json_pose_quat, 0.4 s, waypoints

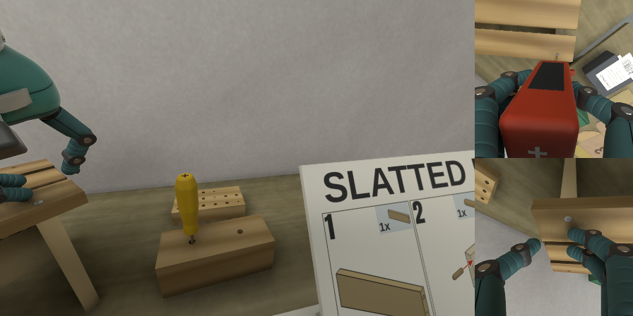R 385 238 973, 39 32 -87, -79 61 -13, 30, tips 0 -24 145, 12 24 147, -12 23 147. L 248 523 1105, 7 -5 -100, -84 54 -8, 34, tips 0 23 142, 12 -29 146, -12 -28 147. Base. Head 0 22. Camera 200 -2 1069, 93 0 -37, 0 -100 0
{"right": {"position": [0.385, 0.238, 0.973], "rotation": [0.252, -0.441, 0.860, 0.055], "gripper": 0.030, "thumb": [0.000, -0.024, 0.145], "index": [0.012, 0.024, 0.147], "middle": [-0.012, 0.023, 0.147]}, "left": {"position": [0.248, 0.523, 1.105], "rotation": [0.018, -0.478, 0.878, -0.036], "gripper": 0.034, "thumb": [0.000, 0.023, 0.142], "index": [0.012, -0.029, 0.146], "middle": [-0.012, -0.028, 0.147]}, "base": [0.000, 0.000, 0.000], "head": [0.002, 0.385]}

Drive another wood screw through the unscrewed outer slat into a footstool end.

{"right": {"position": [0.385, 0.240, 0.967], "rotation": [0.250, -0.442, 0.860, 0.051], "gripper": 0.036, "thumb": [0.000, -0.025, 0.145], "index": [0.012, 0.033, 0.149]}, "left": {"position": [0.247, 0.523, 1.088], "rotation": [0.010, -0.471, 0.882, -0.034], "gripper": 0.020, "thumb": [0.000, -0.019, 0.118], "index": [0.012, 0.012, 0.128], "middle": [-0.012, 0.012, 0.129]}}
